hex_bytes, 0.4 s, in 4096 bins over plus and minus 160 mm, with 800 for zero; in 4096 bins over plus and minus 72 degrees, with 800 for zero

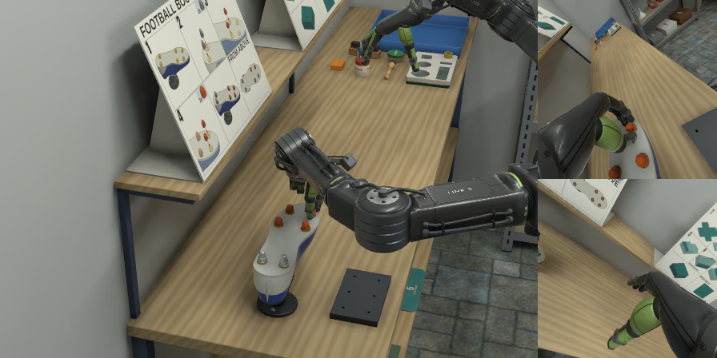R 273 712 1781, 0 100 0, -92 0 39, 96, tips 15 -12 123, 21 106 124, 4 106 125, -13 107 122, -28 104 102. L 89 933 1508, 0 100 -1, -26 -1 -97, 15, tips 15 -31 124, 23 -61 125, 7 -61 125, -10 -43 56, -22 -42 51. Base. Camera 1074, 0 49 87, 100 0 0

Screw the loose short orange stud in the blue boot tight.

8077FD7FD80080080000080080080080080080080080080080080080080080080080480D7FD80180444ED0F8008008008007F080D8007F17FF80180F8347FE80C833800800800
